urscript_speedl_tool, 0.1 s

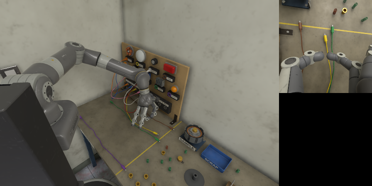R 72 699 708, 22 92 -33, -72 -8 -69, 5, tips 0 -16 158, 30 120 161, 0 13 160, -30 125 157. Base. Camera 798, 0 58 82, 100 0 0

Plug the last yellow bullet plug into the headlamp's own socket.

speedl(in_tool([0.005, -0.008, 0.158, 0.17, 0.13, -0.41]), a=5)
rq_move(245)
set_thumb([0.000, 0.000, 0.000])
set_index([0.000, 0.007, -0.009])
set_middle([0.000, 0.000, 0.000])
set_ring([0.000, 0.000, 0.000])
set_base([0.000, 0.000, 0.00])
